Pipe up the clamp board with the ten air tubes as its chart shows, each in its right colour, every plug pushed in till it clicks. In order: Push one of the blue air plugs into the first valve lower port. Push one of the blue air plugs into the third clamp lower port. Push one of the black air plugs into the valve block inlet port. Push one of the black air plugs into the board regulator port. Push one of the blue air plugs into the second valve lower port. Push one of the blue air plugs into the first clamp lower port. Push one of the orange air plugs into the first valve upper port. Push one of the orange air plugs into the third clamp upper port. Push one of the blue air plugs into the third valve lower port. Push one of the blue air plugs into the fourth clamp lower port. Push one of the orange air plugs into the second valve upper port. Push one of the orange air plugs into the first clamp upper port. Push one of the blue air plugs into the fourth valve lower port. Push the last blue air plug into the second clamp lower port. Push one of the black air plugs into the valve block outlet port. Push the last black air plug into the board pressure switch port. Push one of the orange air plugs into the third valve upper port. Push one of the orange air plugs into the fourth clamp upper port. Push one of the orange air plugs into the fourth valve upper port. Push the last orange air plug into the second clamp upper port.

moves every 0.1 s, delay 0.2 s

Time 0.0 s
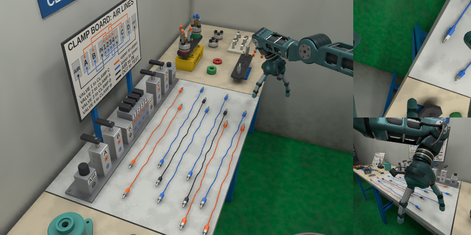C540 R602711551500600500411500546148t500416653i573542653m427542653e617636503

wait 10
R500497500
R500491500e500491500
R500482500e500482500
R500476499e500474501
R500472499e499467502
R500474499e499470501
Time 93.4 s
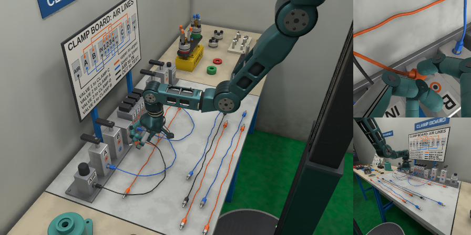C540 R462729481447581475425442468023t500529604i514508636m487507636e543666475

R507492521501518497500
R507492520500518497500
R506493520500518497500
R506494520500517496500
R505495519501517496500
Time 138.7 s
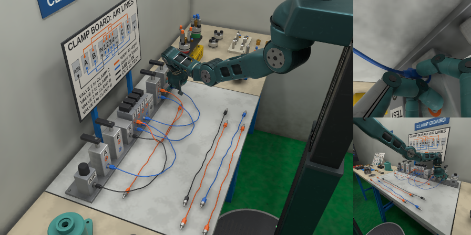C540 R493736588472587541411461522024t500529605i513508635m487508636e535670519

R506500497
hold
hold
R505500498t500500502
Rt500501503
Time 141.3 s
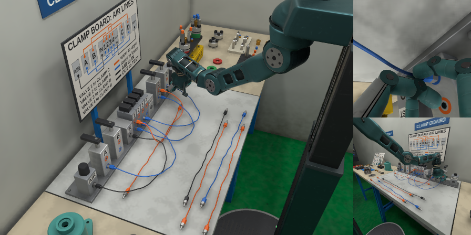C540 R498737586472587541411461521017t500528606i509505633m490506634e540678515

R487499505t500500498
R484499506t500499497i501501500
R484499506i501501501
R485499505
R485499504
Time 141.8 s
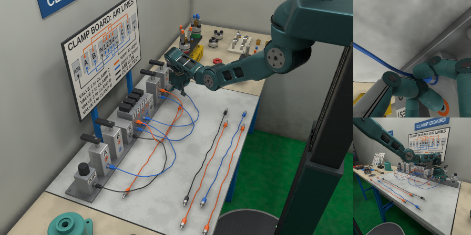C540 R496737587473587541410461522017t500529604i509505632m491505633e537674517

Rt500500501
Rt500500502
Rt500501502
R489499503t500501502
R496499500
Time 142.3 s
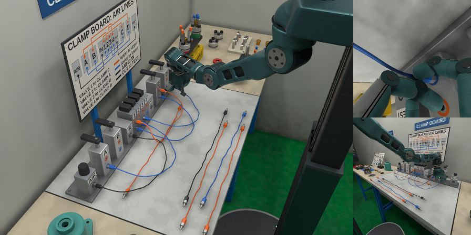C540 R496737587472587541411461522017t500529604i509505632m491505632e537673518

R499499498
R500499498t500499498
R499500499
hold
hold
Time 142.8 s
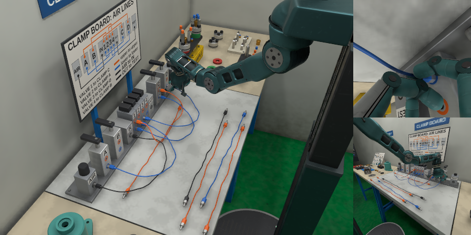C540 R496737587471587541411460521018t500529605i510506633m490506634e539676516

R499498499500500500500t500477524i502501504m499501503
R501495497t500455532i507504504m493504503
R503487494502500501500t500453527i512507503m489507502
R506479489503500502500t500467514i509505501m490506501
R508475487504500503500t500483504i504502499m495503500
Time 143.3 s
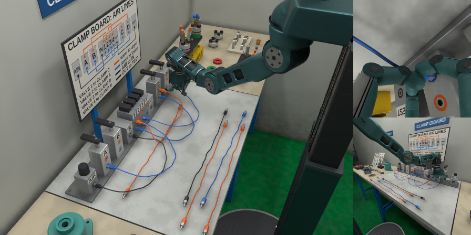C540 R497735586471586541411460521005t500499630i513508637m486508637e539677515

R508477488504500504500t500495501m499500500
R506486493t500500499m501499499
hold
R500500501
Rt500501500
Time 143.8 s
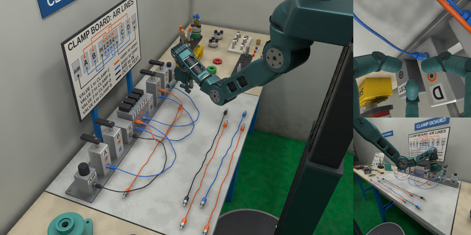C540 R500725581467582546413454519029t500477637i519511636m480512637e544685509

R500499500
R500496500e500496500
R500489500e500490499
R500482500e500483500
R500476500e500479500
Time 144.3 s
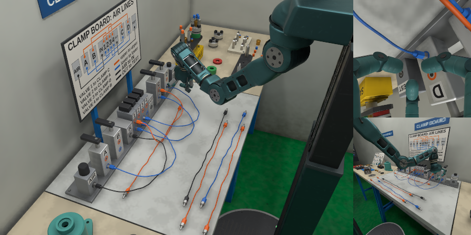C540 R500724582467582546413455519028t500478636i519511636m480511636e544684509

R500475500e499478500
R500477500e500479500
R500479500e500480499
R500480500e500480499
R500479500e500480500
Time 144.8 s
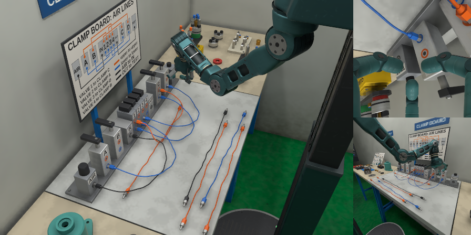C540 R500711582467582546413455519028t500478636i519511636m480511636e544674509

R500480500e500480500
R500480500e500480500
R500481500e500480499
R500481500e500480499
R500483500e501480499
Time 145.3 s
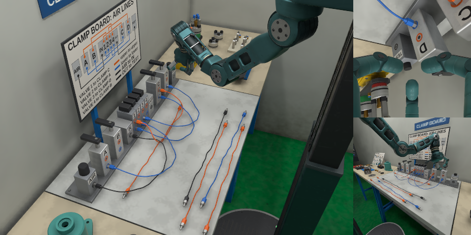C540 R500701582467582546413455519028t500478636i519511636m480511636e544663509

R500489500e501484498
hold
hold
hold
hold
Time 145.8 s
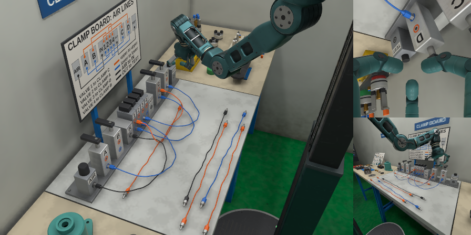C540 R500695582467582546413455519028t500478636i519511636m480511636e544655509

hold
R499502499501504502500
R499506498502509504500
R499509495501513505500
R500510492500516506500
R500511490500518506500
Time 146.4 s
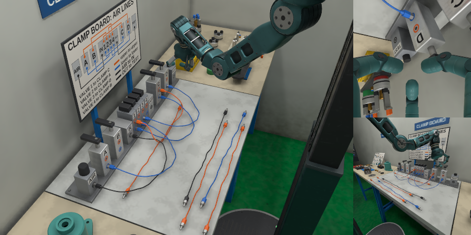C540 R500696581468581549415452524028t500478636i519511636m480511636e544656508

R500512488499518506500
R501513487499517506500
R501513487499517506500
R501513486499517506500
R501513486498517506500
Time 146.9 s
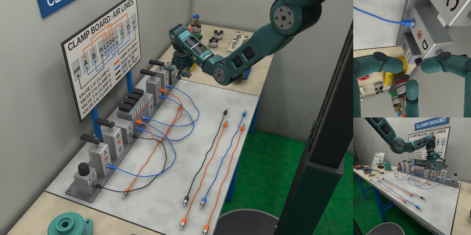C540 R500702576476578558433444548028t500478636i519511636m480511636e545659503

R501514485498518506500
R501514485498518505500
R501514485498517505500
R501514485498517506500
R501513486498518506500
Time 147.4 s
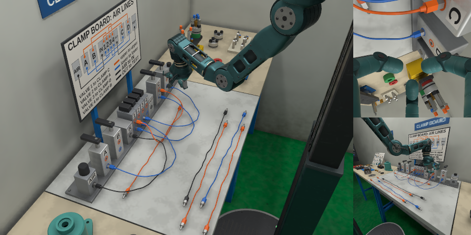C540 R501709569488578562458440568028t500478636i519511636m480511636e547662499

R501513486498518505500
R501513487498517505500
R500513488498517505500
R500512489498518505500
R500512491498517505500
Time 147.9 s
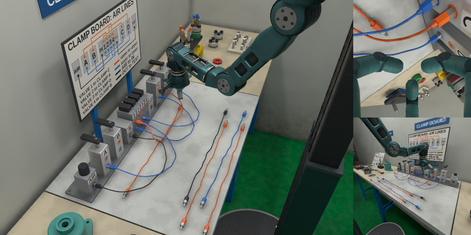C540 R502717561500579561488439579028t500478636i519511636m480511636e548664495

R501511493498514504500
R501510495498510502500
R501507497499505501500
hold
hold
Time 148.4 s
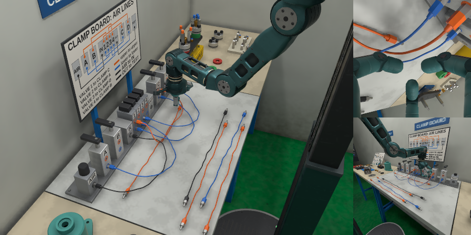C540 R502723557511582557514442580028t500478636i519511636m480511636e548664494

hold
Rt500507507
Rt500508506
Rt500515497
Rt500519490
Rt500519489
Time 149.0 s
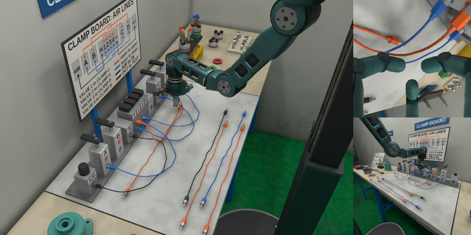C540 R502724556511582557515442580025t500483642i519511636m480511636e548664494

Rt500517488
Rt500516486
Rt500515486
Rt500513487
Rt500512488
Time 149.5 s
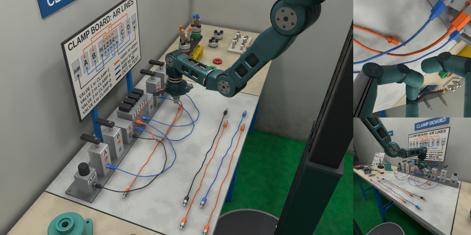C540 R502724556511582557515442580020t500510625i519511636m480511636e548664494

Rt500510489
hold
R500500499
R501503496500495500500
R502508494500491500500t500501500
